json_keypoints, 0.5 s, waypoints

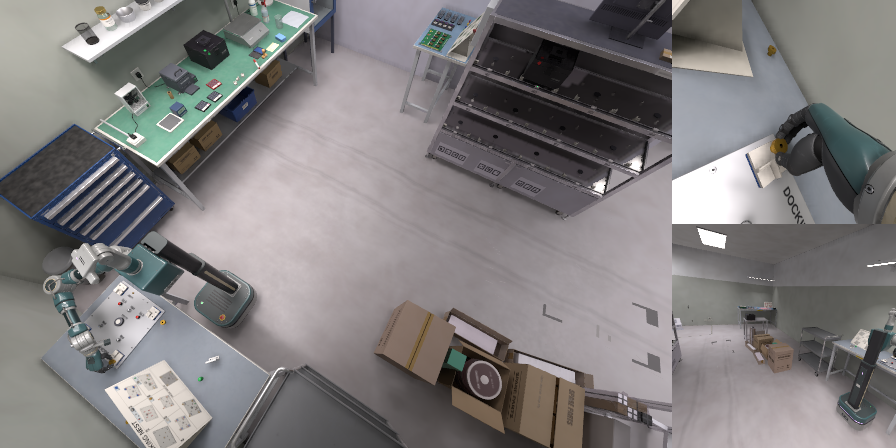R 541 6 914, 0 0 -100, 79 61 0, 16, tips 10 31 124, 23 61 125, 6 62 125, -10 42 56, -22 42 51. Base. Camera -134 1008 2585, -36 -21 -91, -52 85 1
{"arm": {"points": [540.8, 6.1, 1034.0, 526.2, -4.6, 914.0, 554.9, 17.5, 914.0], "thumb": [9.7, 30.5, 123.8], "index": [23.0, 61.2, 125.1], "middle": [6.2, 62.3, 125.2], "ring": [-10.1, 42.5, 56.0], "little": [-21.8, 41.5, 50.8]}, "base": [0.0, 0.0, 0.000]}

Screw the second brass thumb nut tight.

{"arm": {"points": [541.1, 6.0, 1034.5, 531.3, 0.7, 914.6, 549.9, 10.7, 914.5], "thumb": [29.8, 68.6, 104.7], "index": [20.0, 42.3, 117.2], "middle": [5.1, 43.4, 115.4], "ring": [-10.5, 42.0, 55.8], "little": [-21.4, 41.5, 50.7]}}
